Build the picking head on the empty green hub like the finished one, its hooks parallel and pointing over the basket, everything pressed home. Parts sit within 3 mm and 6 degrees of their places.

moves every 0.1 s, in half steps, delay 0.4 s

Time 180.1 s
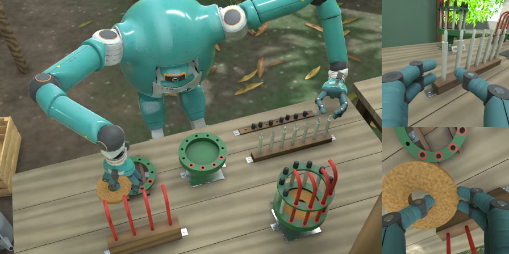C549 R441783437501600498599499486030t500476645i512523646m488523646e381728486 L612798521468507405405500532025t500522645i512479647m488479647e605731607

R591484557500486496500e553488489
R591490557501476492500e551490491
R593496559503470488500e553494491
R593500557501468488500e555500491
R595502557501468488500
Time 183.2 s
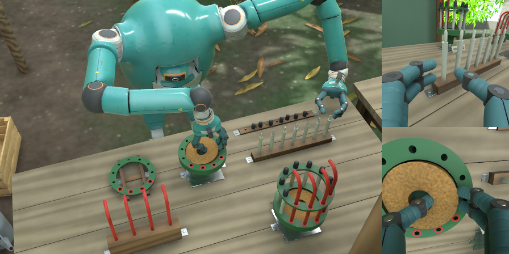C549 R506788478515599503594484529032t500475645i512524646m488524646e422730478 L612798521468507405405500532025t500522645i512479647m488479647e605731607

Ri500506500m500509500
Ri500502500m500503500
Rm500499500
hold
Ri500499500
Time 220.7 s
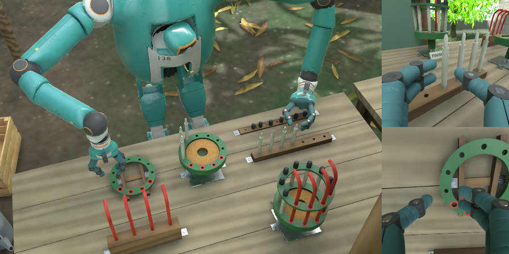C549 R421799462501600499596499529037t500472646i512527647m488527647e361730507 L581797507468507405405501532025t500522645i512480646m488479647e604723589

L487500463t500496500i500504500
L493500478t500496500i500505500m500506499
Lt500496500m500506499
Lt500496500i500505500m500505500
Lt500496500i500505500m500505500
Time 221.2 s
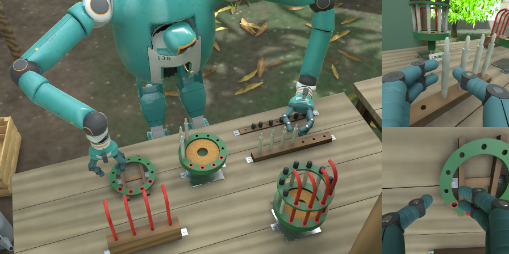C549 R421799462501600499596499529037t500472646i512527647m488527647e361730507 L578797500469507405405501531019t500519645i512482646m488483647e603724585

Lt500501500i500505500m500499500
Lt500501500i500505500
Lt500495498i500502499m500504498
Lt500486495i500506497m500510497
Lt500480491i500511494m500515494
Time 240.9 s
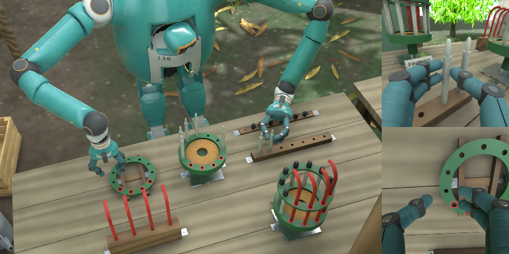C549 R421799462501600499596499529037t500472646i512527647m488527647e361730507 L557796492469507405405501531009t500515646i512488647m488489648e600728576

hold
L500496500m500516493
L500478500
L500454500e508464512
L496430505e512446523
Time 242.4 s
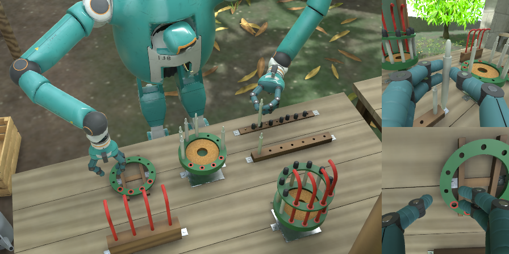C549 R421799462501600499596499529037t500472646i512527647m488527647e361730507 L545769502462507408408501538006t500513645i512490646m488490647e604709590

L427508453e460530412
L450512448
L471508454
L490506475
hold
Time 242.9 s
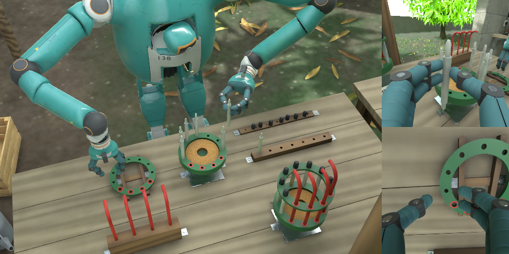C549 R421799462501600499596499529037t500472646i512527647m488527647e361730507 L518766497461507408408501539006t500513645i512490646m488490647e598716569

hold
hold
L501508496502500501500
L501514490
L501518493
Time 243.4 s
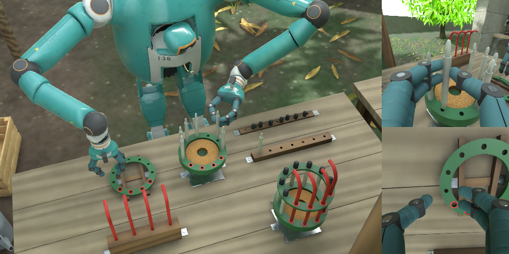C549 R421799462501600499596499529037t500472646i512527647m488527647e361730507 L511768488461507408408501539006t500513645i512490646m488490647e592720559

L500520497
L500514500
L500506500
hold
hold
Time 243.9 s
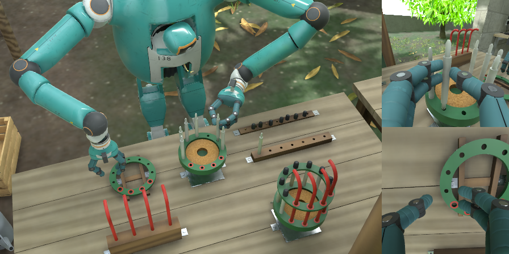C549 R421799462501600499596499529037t500472646i512527647m488527647e361730507 L511771487461507408408500539006t500513645i512490646m488490647e591722558

L500514500t500477488i500517492m500519491
L500526500t500467479i500525486m500528485
L500528500503500500500t500464476i500528484m500530483
L500524500504500498500
L500530503507500498500e495506493
L500534503e495508493
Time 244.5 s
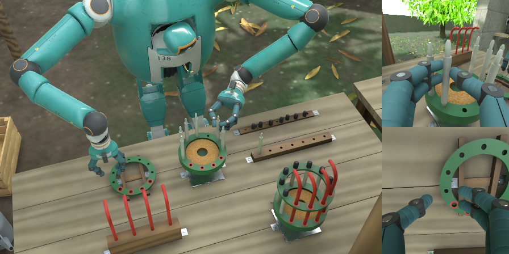C549 R421799462501600499596499529037t500472646i512527647m488527647e361730507 L511774487461507408408500539006t500513645i512490646m488490647e591724558

L500534503
L502532501
L500520500
L499510502506500500500
L500500500503500500500
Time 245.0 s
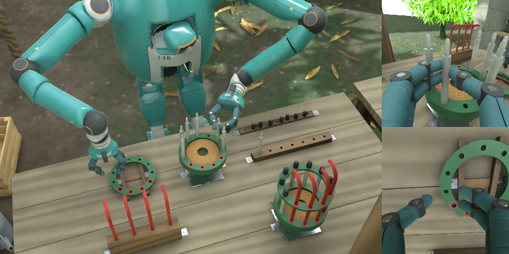C549 R421799462501600499596499529037t500472646i512527647m488527647e361730507 L511776487461507408408500539005t500512645i512490646m488490647e590726557

L500492500500502500500
L499490502
L499492502500500500500
L500494500
hold
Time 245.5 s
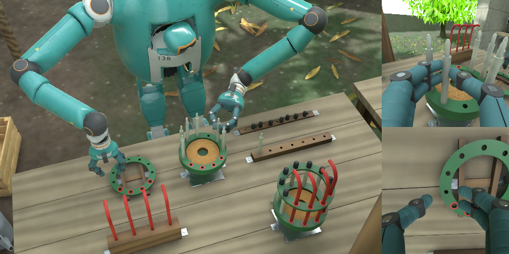C549 R421800462501600499596499529037t500472646i512527647m488527647e361731507 L511776487461508408408499539005t500512645i512490646m488490647e591725557

hold
hold
hold
L502504501
L502506501t500472484i500522489m500524488
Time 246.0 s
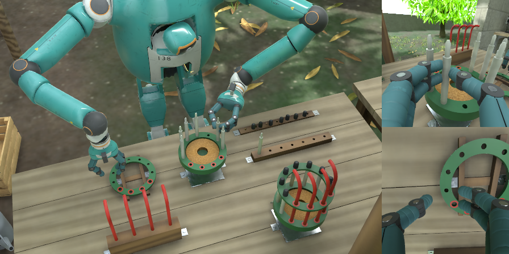C549 R421799462501600498596499529037t500472646i512527647m488527647e361730507 L511775487461508408408500539005t500512645i512490646m488490647e591725558

L500506503t500490496i500508497m500508497
Lt500501500i500499500m500499500
Lt500502500i500498500m500498500
Lt500503500i500497500m500497500
L500502500t500503499i500496499m500496499
Lt500505500i500495500m500494500
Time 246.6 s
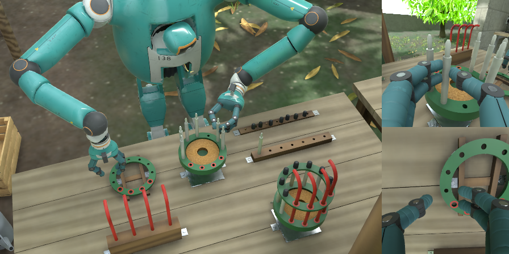C549 R421799462501600499596499529037t500472646i512527647m488527647e361730507 L511775487461508408408500539006t500513645i512490646m488490647e591725558

Lt500502500
L502502504t500503501i500495501m500495500
L507500519t500503500i500495500m500496499
L520502538t500503500i500496500e516494524
L542510550500498500500m500498500e527494542
L562522551e532496557
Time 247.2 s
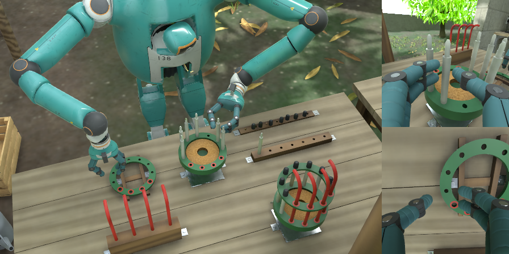C549 R421799462501600499596499529037t500472646i512527647m488527647e361730507 L511776487461508408408499539018t500519645i512484646m488482647e591725558

L577532540498496499500e530500560
L586538527498494499500e524500555
L588544521500494500500e517502547
L588544518500494500500e514504539
L584548507498494499500e507510525
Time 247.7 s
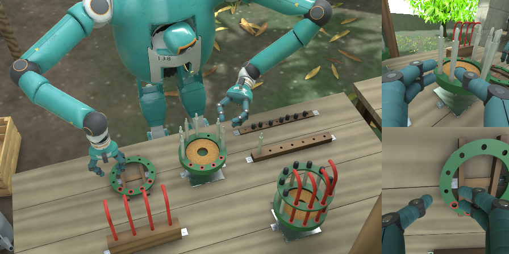C549 R421799462501600499596499529037t500472646i512527647m488527647e361730507 L522779498462508408408500538025t500522645i512479647m488479647e596724566

L573552495498494499500e501518508
L551544481
L525536477
L510518482
hold
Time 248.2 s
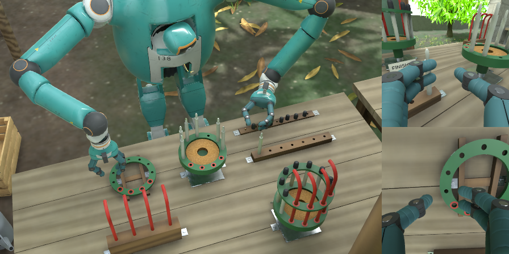C549 R421799462501600499596499529037t500472646i512527647m488527647e361730507 L545791502467507406406501533026t500522645i512479647m488479647e601725578

hold
hold
L491500479502498501500
L486500461t500496500i500504500m500504500
L486500456i500505500m500505500
L489500461t500496500m500505500
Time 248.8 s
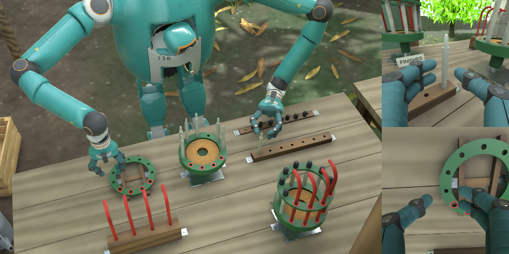C549 R421799462501600499596499529037t500472646i512527647m488527647e361730507 L550797498468507405405501532026t500522645i512479647m488479647e600729576

L493500478t500496500i500505500m500505500
Lt500496500i500505500m500505500
Lt500496500i500505500m500505500
Lt500496500i500505500m500505500
Lt500496500i500505500m500505500
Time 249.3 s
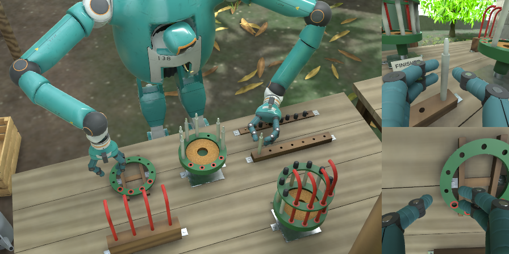C549 R421799462501600499596499529037t500472646i512527647m488527647e361730507 L547797489469507405405500531018t500518645i512483647m488483647e598730572

Lt500499500i500501500m500501500
Lt500492496i500506497m500506497
Lt500485493i500511495m500511495
Lt500481490i500514493m500515493
Lt500482491
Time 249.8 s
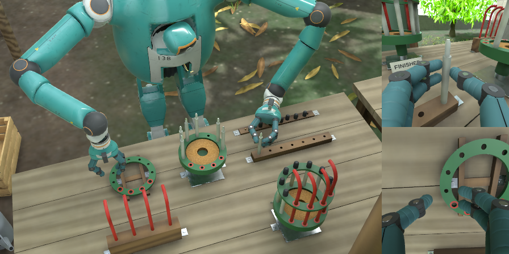C549 R421799462501600499596499529037t500472646i512527647m488527647e361730507 L547797489469508405405500531009t500514646i512488647m488488647e597730571

L500496500i500514494
L500478500e503482500
L499456502e508466507
L496434505e514452520
L492420512500502500500e516442530
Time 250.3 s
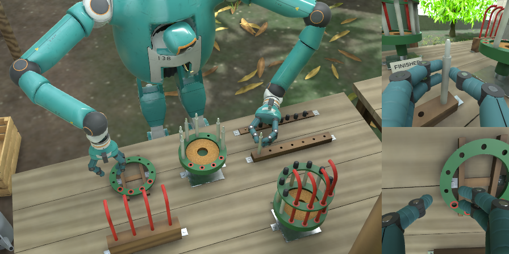C549 R421799462501600499596499529037t500472646i512527647m488527647e361730507 L547797489469508405405500531006t500512645i512490646m488489646e597730571

L482418530500506500500e517440539
L468426549500510500500
L450436552500512500500
L435444544500510500500
L420464531500506500500
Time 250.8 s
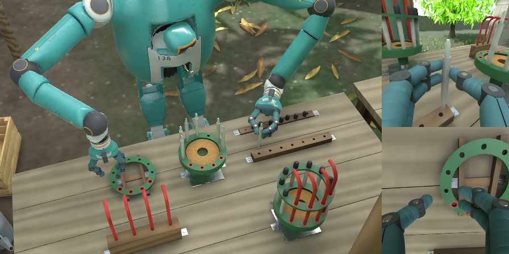C549 R421799462501600499596499529037t500472646i512527647m488527647e361730507 L546783490469507405405500531006t500512645i512490646m488489646e600720575

L408480518e483518446
L400492508499502502500
L399496500
L412504482
L425508464e452534415
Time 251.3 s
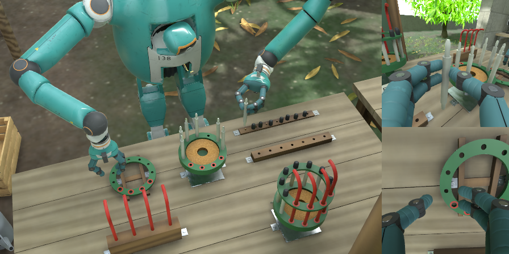C549 R421799462501600499596499529037t500472646i512527647m488527647e361730507 L532768502461508408408500539006t500512645i512490646m488489646e602712582

L451510455
L473510458
L490506475
hold
L500500500
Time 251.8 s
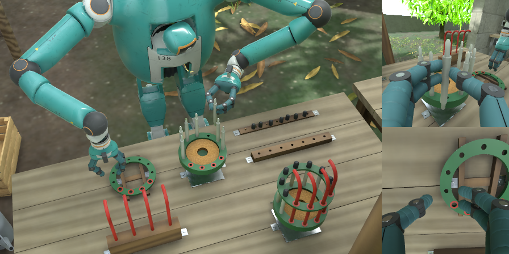C549 R421799462501600499596499529037t500472646i512527647m488527647e361730507 L507767499461507408408500539006t500512645i512490646m488489646e592722560

hold
hold
hold
L500504497
L499510492503500500500
L498518493
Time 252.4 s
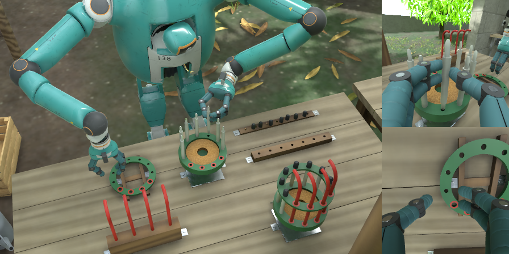C549 R421799462501600499596499529037t500472646i512527647m488527647e361730507 L503769494461507408408500540006t500512645i512490646m488489646e589724555

L498520499
L500516500
hold
L500500500
hold
L500502500t500479489i500517492m500518491
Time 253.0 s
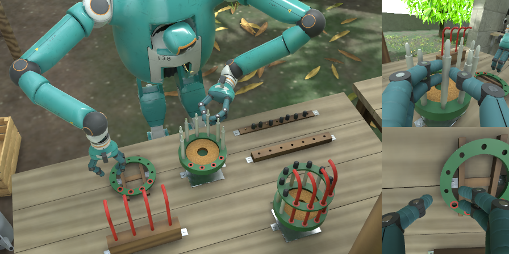C549 R421799462501600499596499529037t500472646i512527647m488527647e361730507 L503772492461509409408499540006t500512645i512490646m488489646e588726554

L500512500t500468480i500526486m500527485
L500524500t500466477i500528484m500529484
L500528500
L500526500503500500500m500529484e492508493
L502528501505500497500e494504495
L503534503508500497500e497510497
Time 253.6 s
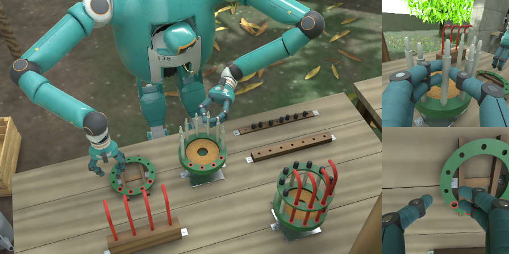C549 R421799462501600499596499529037t500472646i512527647m488527647e361730507 L503774492461509408408499540005t500512644i512490646m488490646e588727554

L503534503e498512499
hold
L504520501506500500500
L504510501503500500500
L503500500
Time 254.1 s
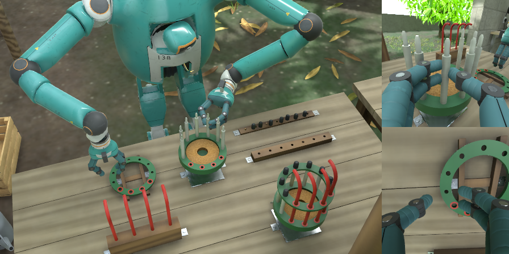C549 R421800462501600499596499529037t500472646i512527647m488527647e361730507 L503776492460508409408500540004t500511644i512490646m488489646e587729553

L503492500
L501490498
hold
L499494502499500502500
hold
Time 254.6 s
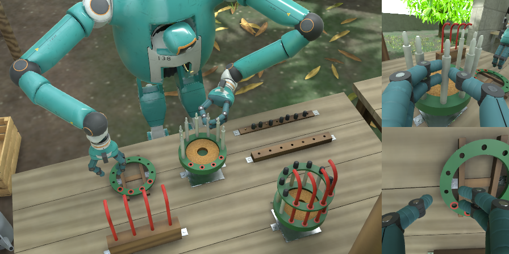C549 R421800462501600499596499529037t500472646i512527647m488527647e361731507 L503776493460509409408500540005t500511644i512490646m488489646e587729554

hold
hold
hold
L500502503
L500506503t500474485i500522489m500523489
L502506501t500490496i500508497m500508497
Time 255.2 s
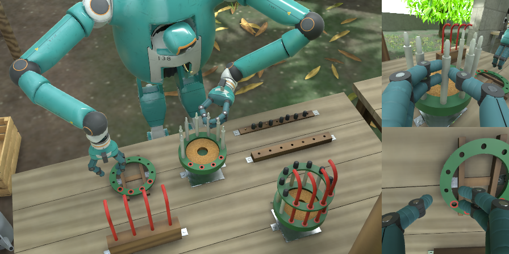C549 R421799462501600498596499529037t500472646i512527647m488527647e361730507 L503775492460508409408499540005t500511644i512490646m488489646e587728554

Lt500501500i500499500m500499500
Lt500502500i500498500m500498500
Lt500503500i500497500m500497500
Li500497500m500497500
Lt500502500
Li500497500m500497500
hold
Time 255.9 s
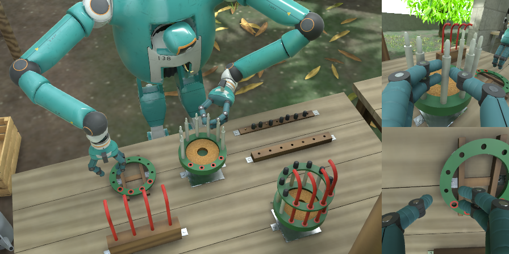C549 R421799462501600499596499529037t500472646i512527647m488527647e361730507 L503776492460508409408499540010t500514645i512487647m488487647e587728554

Lt500502501i500498500
hold
Li500499500e503508505
Lt500501500e508518515
Le510524522
L507500514t500502500i500498500m500498500
L517500536t500502500
L529500549504506498500
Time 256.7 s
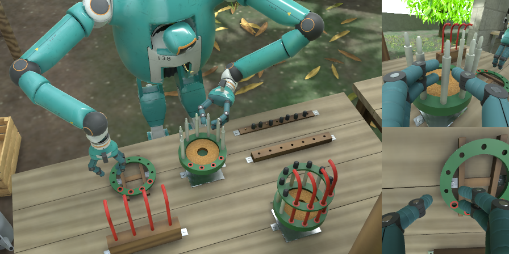C549 R421799462501600499596499529037t500472646i512527647m488527647e361730507 L503776492460508409408499540018t500518645i512483647m488483647e588729555

L538498551510516498500
L545496542512524495500
L552496535516528490500
L549496526517528483500
L543496521516528479500
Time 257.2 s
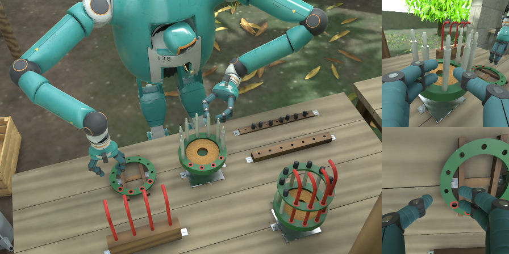C549 R421799462501600499596499529037t500472646i512527647m488527647e361730507 L508776500458511410409499542022t500520645i512481647m488481647e593730563

L537498516515526476500
L534498513517524475500
L532496512517522475500
L529498512516520472500
L528500511518518470500e500482527
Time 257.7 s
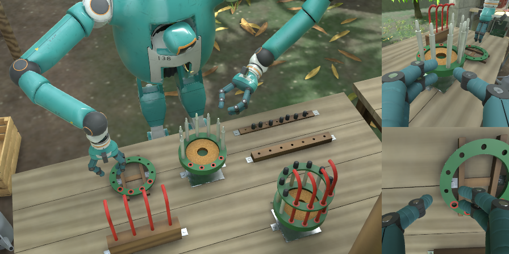C549 R421799462501600499596499529037t500472646i512527647m488527647e361730507 L520775508440529425423503563022t500520645i512481647m488481647e602712582

L526502510518516470500e502492523
L526506512518514470500
L524506513516514469500
L521508510519514469500
L522510508519512469500
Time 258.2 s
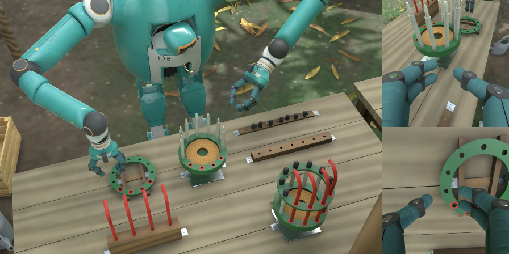C549 R421799462501600499596499529037t500472646i512527647m488527647e361730507 L528775512439555444437510577022t500520645i512481647m488481647e603702593

L519512509518510468500
L516514509518508468500
L515516507519508469500
L513518506519508469500
L512522508518506468500
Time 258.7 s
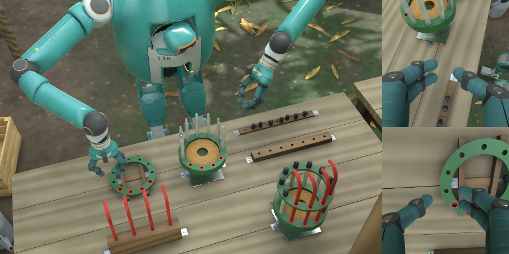C549 R421799462501600499596499529037t500472646i512527647m488527647e361730507 L534778515453579461451513586022t500520645i512481647m488481647e603698592

L513528509519504469500
L512532508519504469500
L510530506518504468500
L510538506516502469500
L512552508515500476500
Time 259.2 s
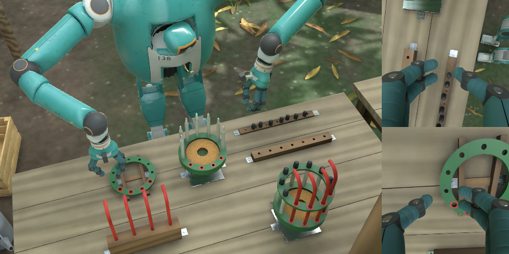C549 R421799462501600499596499529037t500472646i512527647m488527647e361730507 L539783518477595478460511591022t500520645i512481647m488481647e600697581

L512562510510500485500
L513558509
L509540508
hold
L500502500
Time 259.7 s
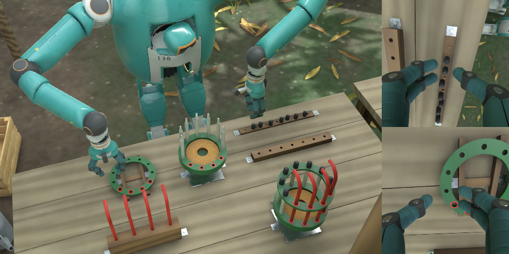C549 R421799462501600499596499529037t500472646i512527647m488527647e361730507 L543794520501600493464507593022t500520645i512481647m488481647e594699565

hold
hold
R500512500
R502528501
R502544501
R502550501499500502500t500501500i500499500m500498500
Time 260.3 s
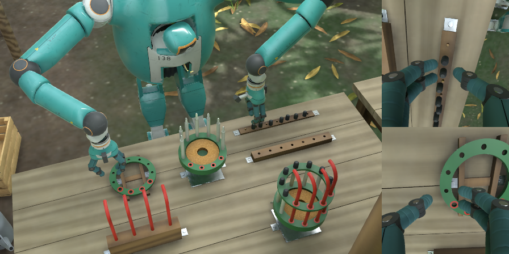C549 R421799462501600499596499529037t500472646i512527647m488527647e361730507 L544801521503600494464507593022t500520645i512481647m488481647e594704563

R499544502t500506500i500495500m500494500
R500534500
R500522500t500506500i500495500m500494500
Rt500506500i500495500m500494500
Rt500506500i500495500m500494500
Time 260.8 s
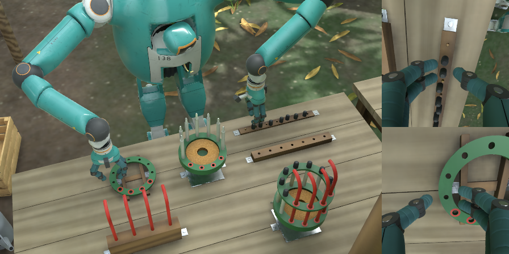C549 R421808462501600499596500529037t500472646i512526647m488527647e362734507 L544801521503600494464507593022t500520645i512481647m488481647e594704563

Rt500506500i500495500m500494500
Rt500507497i500495498m500495498
Rt500518492i500487495m500487494
Rt500528485i500479491m500479490
Rt500529485i500478491m500477490
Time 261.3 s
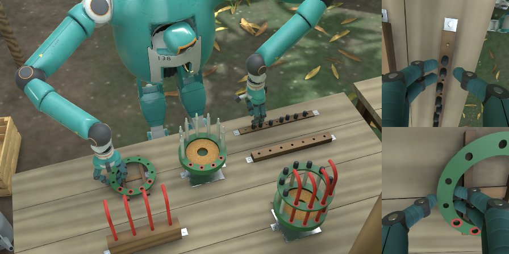C549 R421812462500600498596500529022t500480646i512520647m488519647e363737507 L544801521503600494464507593022t500520645i512481647m488481647e594704563

Ri500477490
Rt500528485
hold
R500486500e498486496
R500462500
R504436501
R510414501
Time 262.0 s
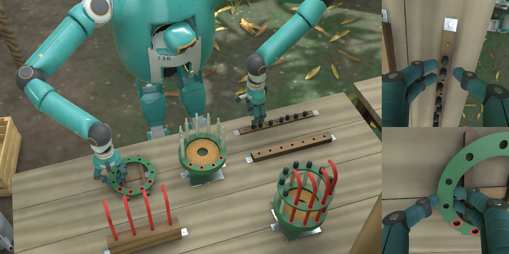C549 R421813462500600498596500529018t500483645i512518646m488517646e363737507 L544801521503600494464507593022t500520645i512481647m488481647e594704563

R519406503
R530400505
R536402505
R537400506
R537400506
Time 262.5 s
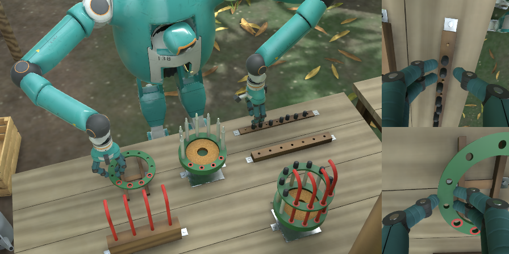C549 R422800462500600498596500529018t500483645i512518646m488517646e361730506 L544801521503600494464507593022t500520645i512481647m488481647e594704563

R537400506
R547408507e539462476
R560416510
R577440512501502498500
R594470513503504497500e573482468
